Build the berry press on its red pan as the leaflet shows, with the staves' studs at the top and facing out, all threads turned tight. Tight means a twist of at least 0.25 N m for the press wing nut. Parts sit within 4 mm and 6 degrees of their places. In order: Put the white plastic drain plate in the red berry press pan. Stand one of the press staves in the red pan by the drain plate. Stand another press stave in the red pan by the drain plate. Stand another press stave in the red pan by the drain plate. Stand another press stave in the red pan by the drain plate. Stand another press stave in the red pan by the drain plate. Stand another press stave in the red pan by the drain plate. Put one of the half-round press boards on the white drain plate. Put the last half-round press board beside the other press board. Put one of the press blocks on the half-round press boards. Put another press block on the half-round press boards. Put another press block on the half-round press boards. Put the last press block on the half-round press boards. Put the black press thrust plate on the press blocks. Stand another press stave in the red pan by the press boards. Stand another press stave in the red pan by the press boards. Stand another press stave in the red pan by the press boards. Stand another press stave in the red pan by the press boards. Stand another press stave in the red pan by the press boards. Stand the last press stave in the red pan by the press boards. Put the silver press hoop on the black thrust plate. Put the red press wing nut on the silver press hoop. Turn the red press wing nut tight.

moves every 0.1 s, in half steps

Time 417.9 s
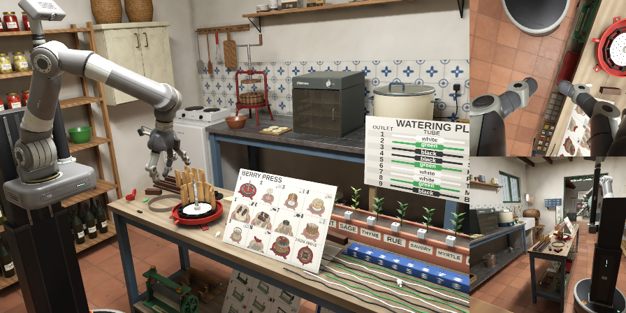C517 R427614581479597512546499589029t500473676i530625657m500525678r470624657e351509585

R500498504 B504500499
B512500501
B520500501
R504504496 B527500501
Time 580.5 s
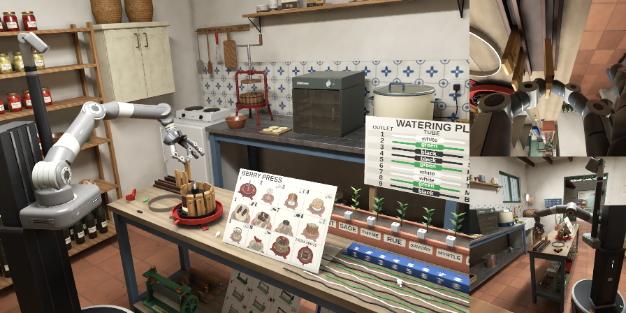C517 R425657757536589472570495572001t500488675i530595676m500513677r470596676e329579710

R522476451499548502500e543526502
R529470434499566502500
R533470421499578502500
R533466410499584502500
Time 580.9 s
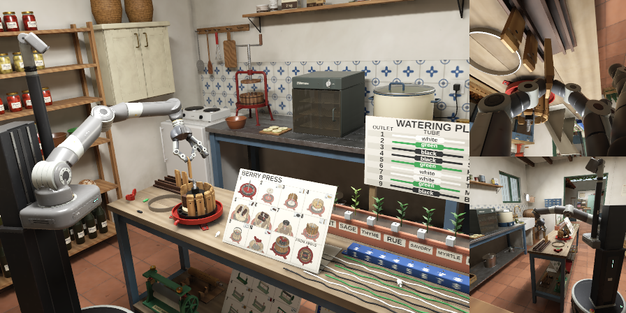C517 R431650742518589458596495529001t500488675i530594677m500513677r470595676e342585708

R531466406499586502500
R529464404499588502500
R525466399499588502500
R522466396501588503500
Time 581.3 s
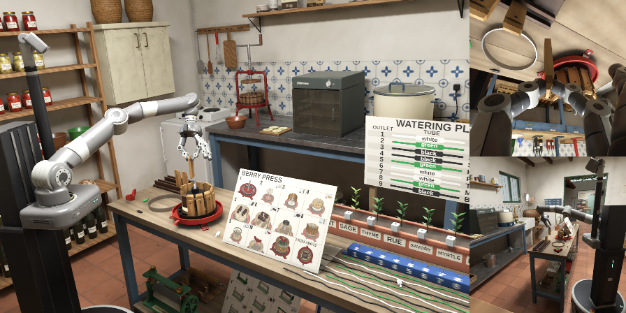C517 R436642721488589456593495464001t500488675i530594677m500513677r470595676e360587699

R516464394501588503500
R514464388501586503500e544458441
R507464385501586503500e532436433
R500464382501586503500e519428432
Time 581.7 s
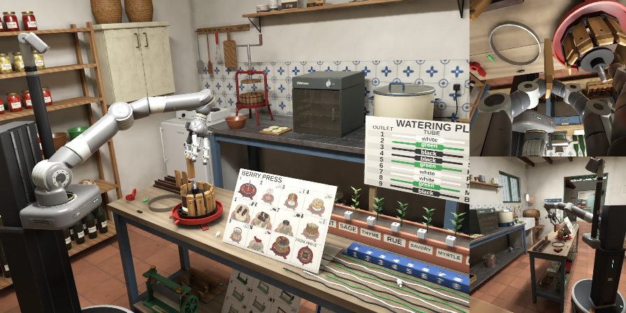C517 R439634697463589475550497414001t500488675i530594677m500513677r470595676e369577686

R494464379499586502500e507434440
R489466377499586502500
R483474375499584502500e491448457
R482488374500582500500
